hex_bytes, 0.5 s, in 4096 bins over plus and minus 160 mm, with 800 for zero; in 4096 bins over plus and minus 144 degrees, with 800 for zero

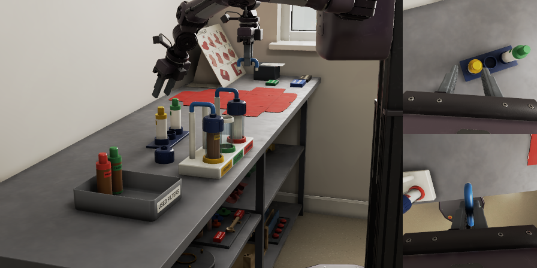R 156 330 2070, -1 100 0, 36 0 93, 11. L -130 396 1902, -38 87 32, 65 0 76, 42. Base. Camera 582, 0 27 96, 100 1 0

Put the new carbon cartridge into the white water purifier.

801805801800800800FFFA4BD0A9417D58008489E3800800800
